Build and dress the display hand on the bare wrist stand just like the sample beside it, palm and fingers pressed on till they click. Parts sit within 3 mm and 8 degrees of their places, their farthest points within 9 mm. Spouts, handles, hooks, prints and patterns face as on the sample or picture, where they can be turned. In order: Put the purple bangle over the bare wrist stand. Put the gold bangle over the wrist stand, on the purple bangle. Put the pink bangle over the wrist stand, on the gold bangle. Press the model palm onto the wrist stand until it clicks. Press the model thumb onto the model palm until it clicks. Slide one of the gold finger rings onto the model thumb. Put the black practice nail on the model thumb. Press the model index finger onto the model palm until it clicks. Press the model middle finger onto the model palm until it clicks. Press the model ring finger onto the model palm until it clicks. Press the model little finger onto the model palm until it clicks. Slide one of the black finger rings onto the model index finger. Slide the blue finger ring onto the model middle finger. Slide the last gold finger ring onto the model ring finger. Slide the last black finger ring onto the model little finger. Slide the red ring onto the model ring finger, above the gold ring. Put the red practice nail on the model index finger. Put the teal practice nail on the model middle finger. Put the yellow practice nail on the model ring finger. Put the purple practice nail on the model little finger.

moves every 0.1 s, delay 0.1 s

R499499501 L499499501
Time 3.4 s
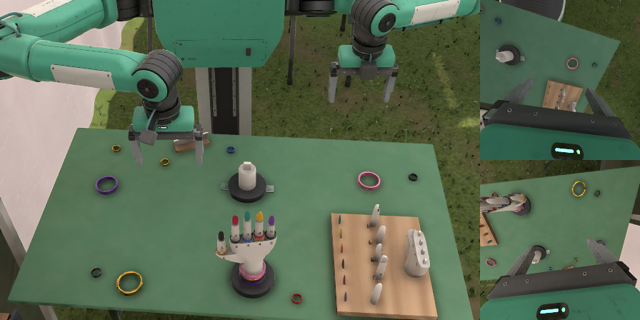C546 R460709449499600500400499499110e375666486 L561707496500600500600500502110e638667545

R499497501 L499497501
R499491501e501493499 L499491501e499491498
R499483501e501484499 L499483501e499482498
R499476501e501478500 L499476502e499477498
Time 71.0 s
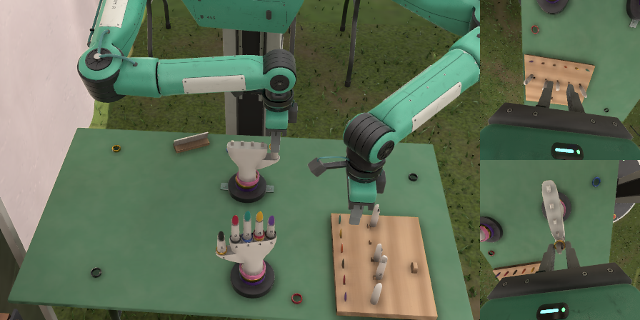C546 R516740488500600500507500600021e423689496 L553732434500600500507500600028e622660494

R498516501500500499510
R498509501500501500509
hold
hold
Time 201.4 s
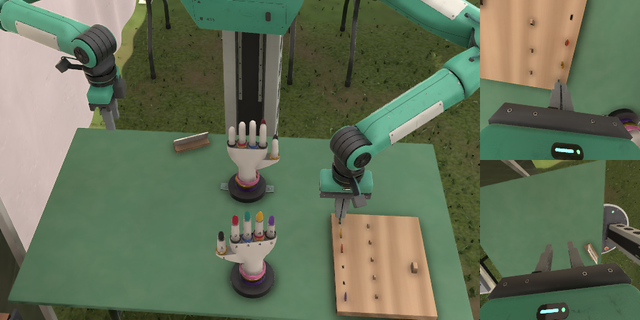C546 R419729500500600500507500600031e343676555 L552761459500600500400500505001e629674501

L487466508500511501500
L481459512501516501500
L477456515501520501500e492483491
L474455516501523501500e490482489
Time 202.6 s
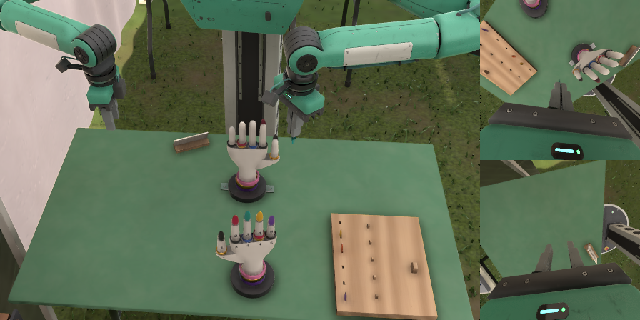C546 R419729500500600500507500600031e343676555 L520711480497600503451496587001e613654487

L465477522500531503500
L468485521500528503500
L475497517500523502500
L483507513500517501500
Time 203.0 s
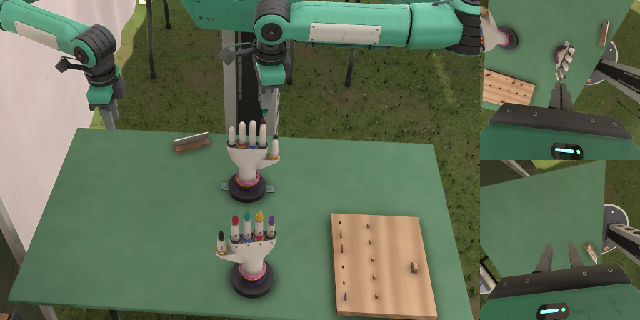C546 R419729500500600500507500600031e343676555 L506702489496600505494495600001e600650480

L491513508500509501500
L497515503500503501500
L500511501
L501505501
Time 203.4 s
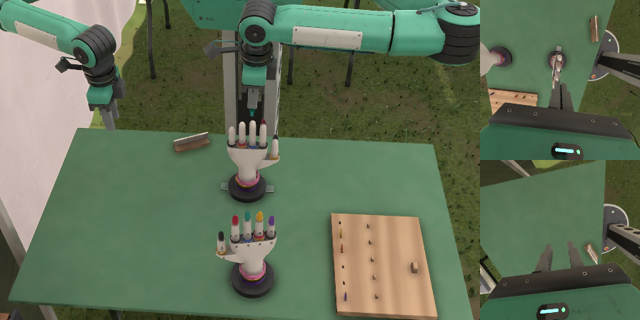C546 R419729500500600500507500600031e343676555 L502708492496600505507495600001e597654479

hold
hold
hold
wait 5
L502500502499499502500
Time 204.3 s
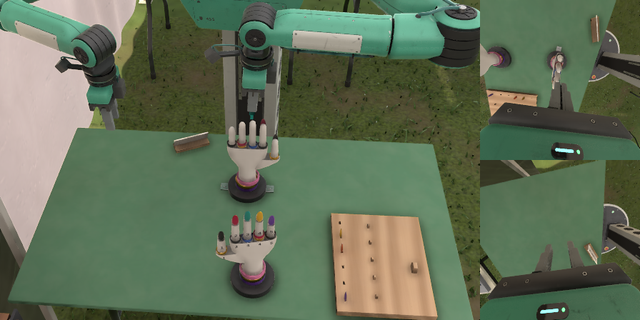C546 R419729500500600500507500600031e343676555 L502709492495600505506495600001e597654479

L502502503498498504500
L501507503
L500510501500499501500
L501509500
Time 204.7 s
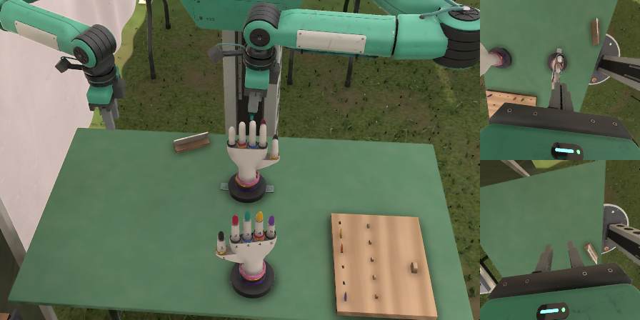C546 R419729500500600500507500600031e343676555 L502711492492600504505497600001e599656480

L501505500
L502503500
L502502501
hold
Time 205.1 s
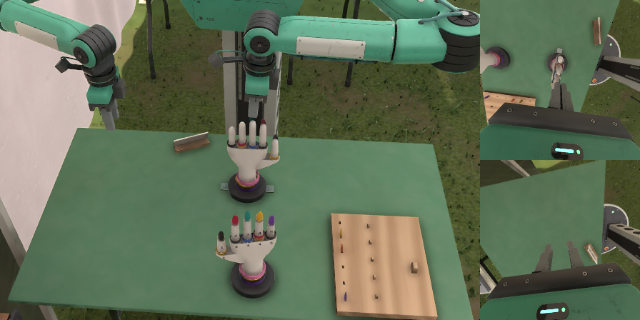C546 R419729500500600500507500600031e343676555 L503714492492600504504496600001e600657480

L501501501
L501502501
L501502501
hold
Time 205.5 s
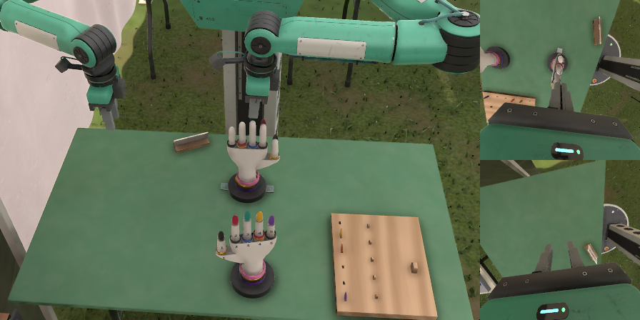C546 R419729500500600500507500600031e343676555 L503714492491600504504497600001e600658480

hold
L501504501
L500505501
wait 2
L500502501
L499499501
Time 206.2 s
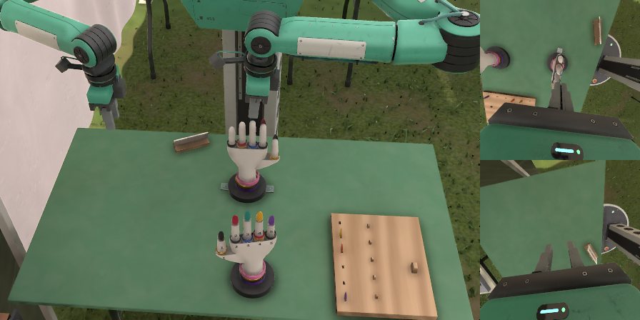C546 R419729500500600500507500600031e343676555 L503714492492600504504497600001e600658480

hold
L499500501
hold
Le501496500
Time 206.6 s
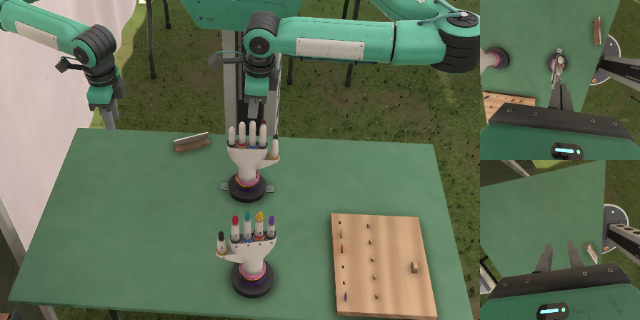C546 R419729500500600500507500600031e343676555 L502714492492600504504496600001e599658479

L501500500
L502500500
L503500501
hold
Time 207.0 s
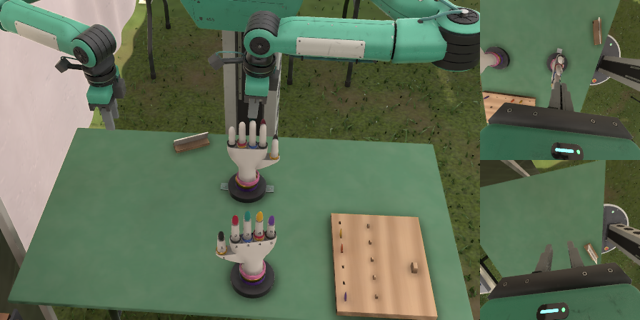C546 R419729500500600500507500600031e343676555 L502714492492600504504496600001e600656480

L503500501
L503501501
hold
L500501501
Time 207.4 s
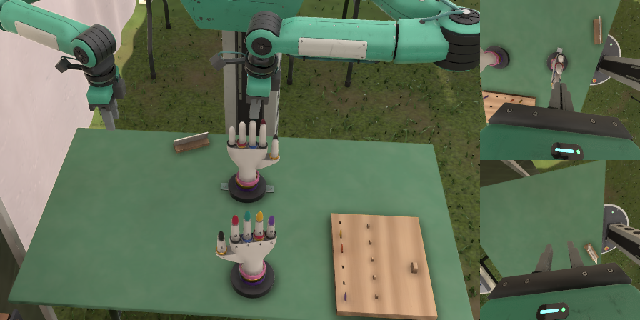C546 R419729500500600500507500600031e343676555 L503714492491600504504496600001e600657480

hold
hold
L500500501
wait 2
L501503501
L501507501
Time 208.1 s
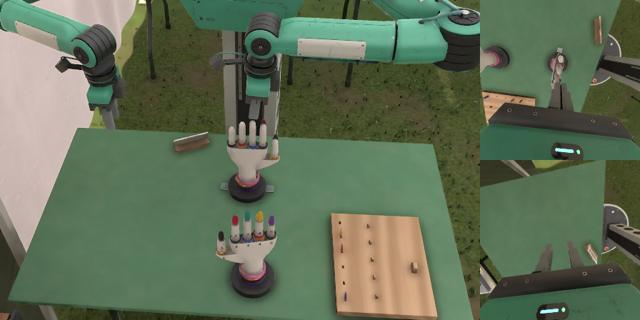C546 R419729500500600500507500600031e343676555 L503715492492600504504497600001e600657480

L501510501
L501510501
L501509501
hold
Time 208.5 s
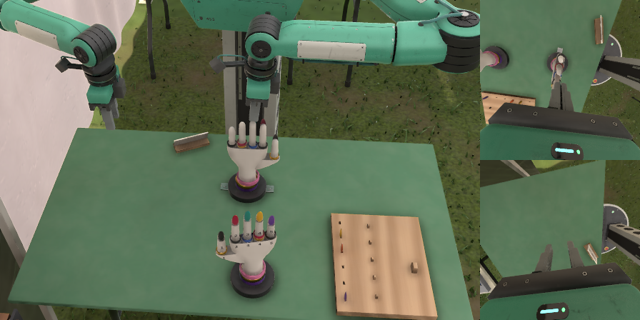C546 R419729500500600500507500600031e343676555 L503716492492600503504497600001e600658480

hold
hold
L501504501
L501500501500500500512
hold
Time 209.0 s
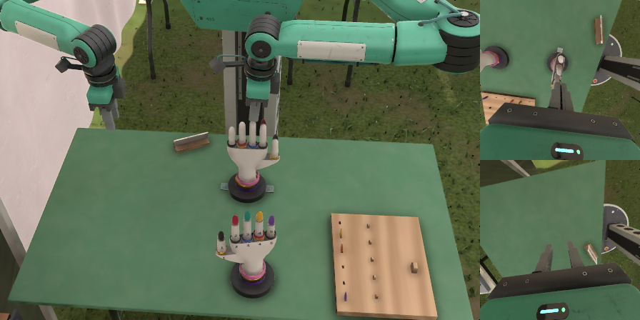C546 R419729500500600500507500600031e343676555 L503716492492600504504497600005e600658480

L501499502
hold
L500497501
L500490500
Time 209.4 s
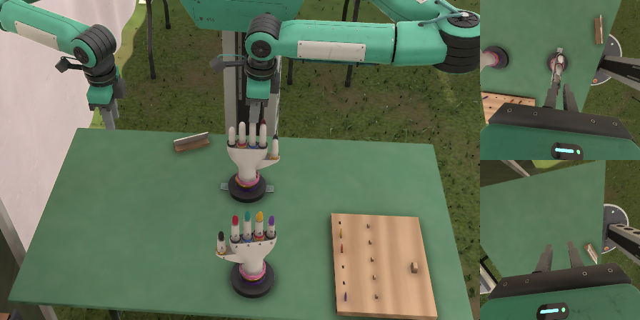C546 R419729500500600500507500600031e343676555 L503716492492600503504497600013e600658480

L502483500500499500500
L508483495501494499500
L515488489501487499505
L525497481501478498500
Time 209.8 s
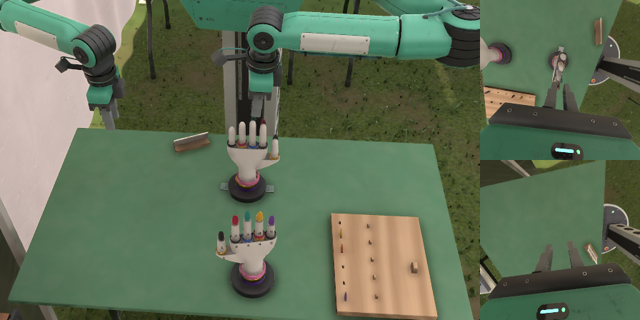C546 R419729500500600500507500600031e343676555 L506710489492600504494496600013e603655481

L534507474501471498500
L538516470501468498500
L538522470501467497500e528508517
L537526471501467497500e524508516
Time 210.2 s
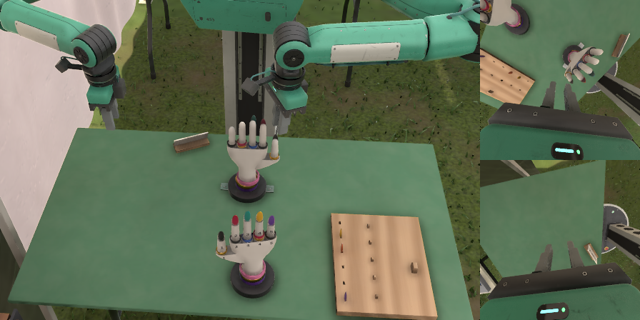C546 R419729500500600500507500600031e343676555 L521716476494600503450495586018e616657489

L536528472500468497500e519511514
L534531473500470497500e517512513
L533533474500471498500
L532536475499472498500
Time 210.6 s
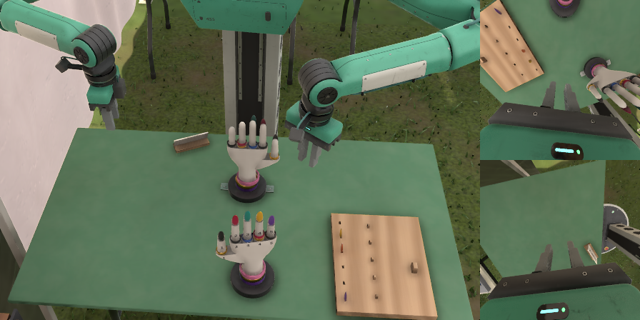C546 R419729500500600500507500600031e343676555 L535729464497600502416496554018e624662495

L531537476499473498500
L528538478499475498500
L527540480499477498500
L522538484499482499500
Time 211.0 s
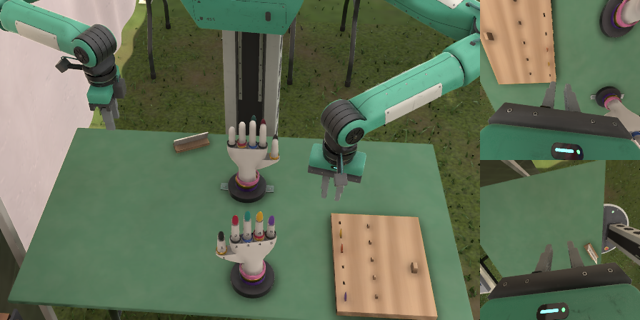C546 R419729500500600500507500600031e343676555 L547746453499600501402499518018e627669498

L516533488499486499500
L508525494499492499500e495509497
L502518499e496505497
L500510500
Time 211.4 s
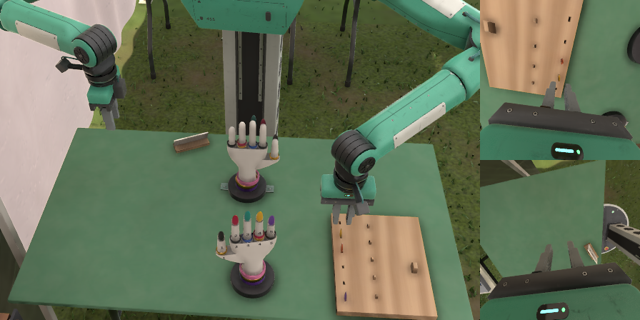C546 R419729500500600500507500600031e343676555 L552759449500600500400500505018e626674498

L501504500
L500500501
hold
hold
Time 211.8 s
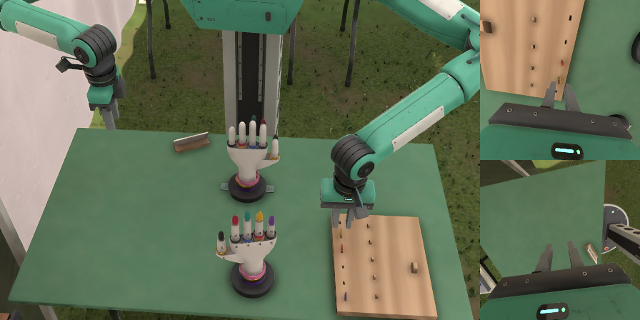C546 R419729500500600500507500600031e343676555 L552760449500600500400500505018e625674497

hold
L501505500
L502510499
L502511500
L501509501
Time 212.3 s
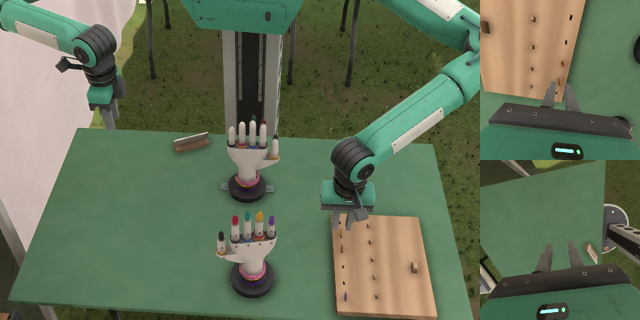C546 R419729500500600500507500600031e343676555 L552763449500600500400500505018e625676497

L500505501
L500501501
hold
L500499501500500500482
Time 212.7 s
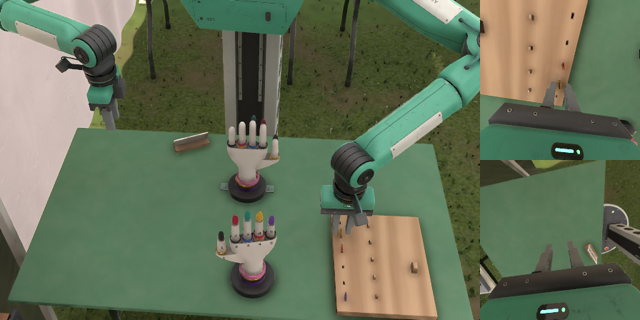C546 R419729500500600500507500600031e343676555 L552765449500600500400500505018e625676497

hold
hold
hold
hold
hold
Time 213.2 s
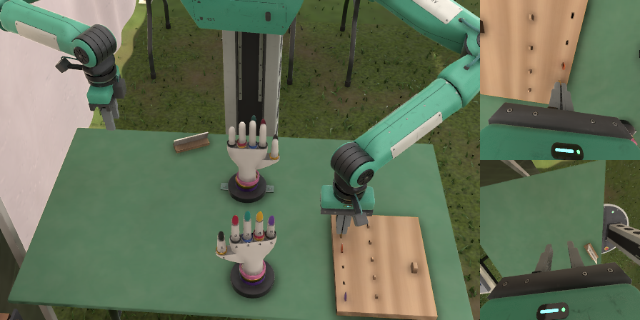C546 R419729500500600500507500600031e343676555 L552765449500600500400500505001e625676497

L500493501
L500487501500501500500
L498481503500502500500
L494476506500505500500
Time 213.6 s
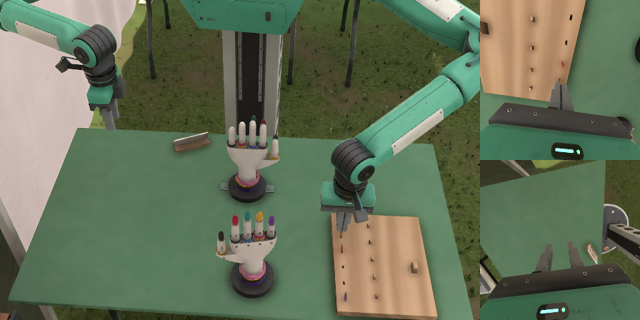C546 R419729500500600500507500600031e343676555 L552760449500600500400500506001e626675498

L486468511500511500500
L479462515501517500500e496484494
L474460519501520500500e494482492
L472460521501522500500
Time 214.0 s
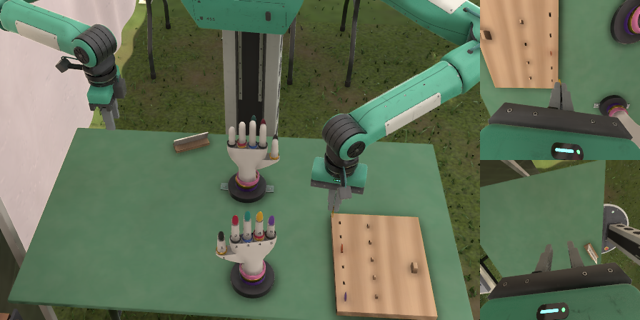C546 R419729500500600500507500600031e343676555 L544745455500600500404500529001e625668496

L470461522501523500500
L470462523501523501500
L470462523502524501500
L469463523502525501500
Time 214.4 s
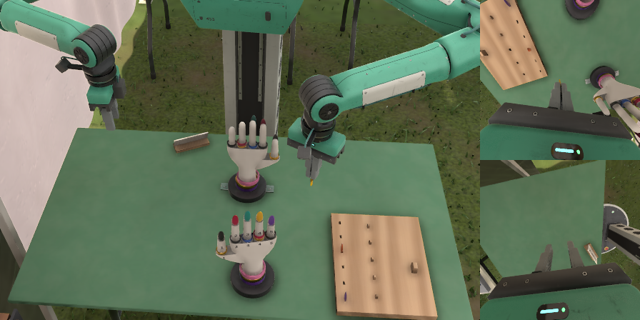C546 R419729500500600500507500600031e343676555 L531728465500600502420499561001e620662491

L468463524501525501500
L468464524501525501500e478483485
L468465525501525501500e473482484
L467467526501526501500e470483484
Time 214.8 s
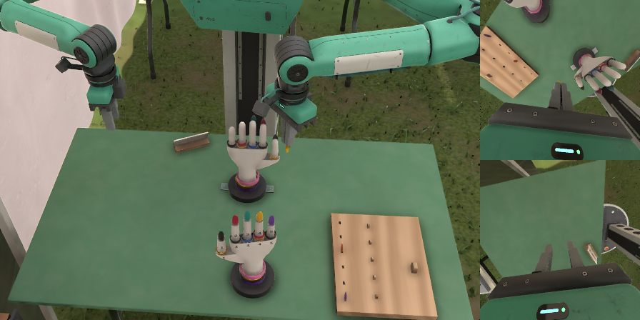C546 R419729500500600500507500600031e343675555 L517713476500600503449498586001e610655485

L466470526501527501500
L466473526501527501500
L468480525501526501500
L472490523501523501500
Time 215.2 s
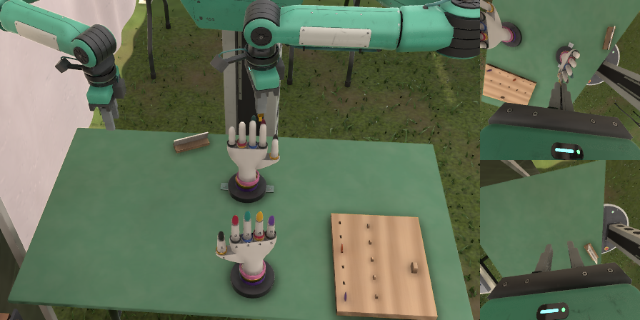C546 R419729500500600500507500600031e343676555 L503702487501600504488496599001e596649479

L479505517501517501500
L487517511501511501500
L495520506
L500517503500501501500
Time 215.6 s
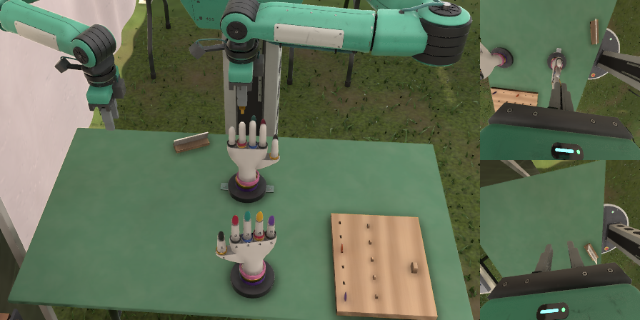C546 R419729500500600500507500600031e343676555 L496707492501600505506495600001e588652476

L501511501
L501505501
L501501501500500500500
hold
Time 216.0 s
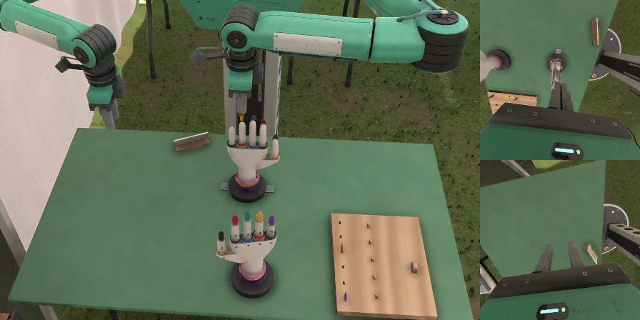C546 R419729500500600500507500600031e343676555 L496710492500600505506495600001e588654476

hold
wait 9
L502502501
L502504502
L502507502
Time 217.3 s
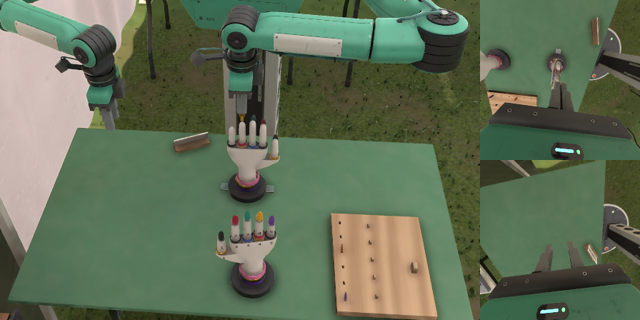C546 R419729500500600500507500600031e343676555 L497711492500600505506495600001e588655476

L501509502
L501507500
L501505500
L501503500
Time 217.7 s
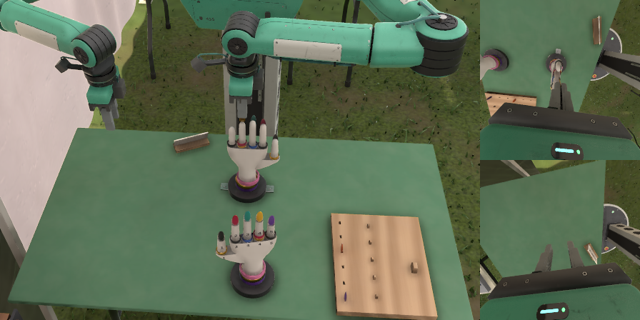C546 R419729500500600500507500600031e343676555 L497715492500600505506495600001e588657476

L502502501
L502501501
L502501501e502499500
Re500501499 L502502501e501498500
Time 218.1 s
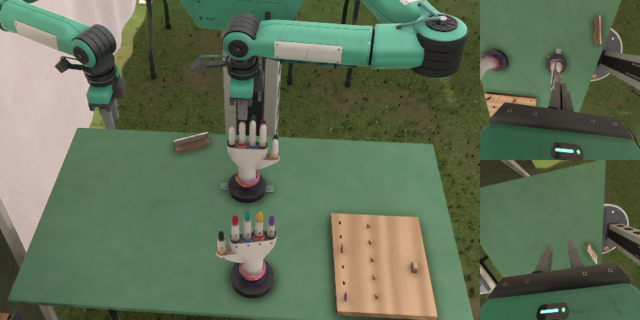C546 R419729500500600500507500600031e343675555 L497715492500600505506495600001e589657476

L502503501
hold
hold
hold
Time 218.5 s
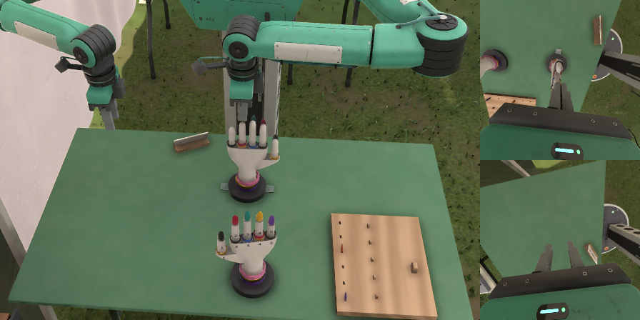C546 R419729500500600500507500600031e343676555 L497716492500600505506495600001e589657476

hold
L501503501
L501507501
L501510501
L501511500
